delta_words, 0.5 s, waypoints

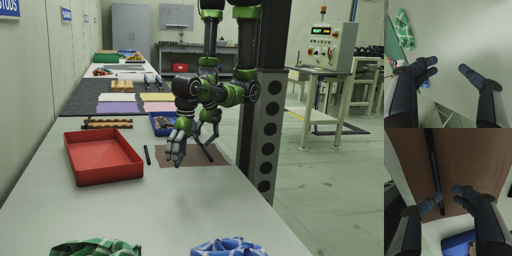R 62 447 1309, -23 97 -4, -95 -23 -19, 17, tips 0 -18 145, 12 17 146, -12 17 146. L -38 397 976, -20 77 -61, 24 64 73, 40, tips 0 29 145, 12 -28 146, -12 -28 146. Base. Camera 1316, 1 29 96, 100 -4 0

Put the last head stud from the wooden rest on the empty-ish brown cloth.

R left 21 up 6 away 9 tipnear 1 tipleft 4 open 3t500498500i500502500m500502500 L right 0 tipaway 0 open 1t500500500i500500500m500500500 B500500500
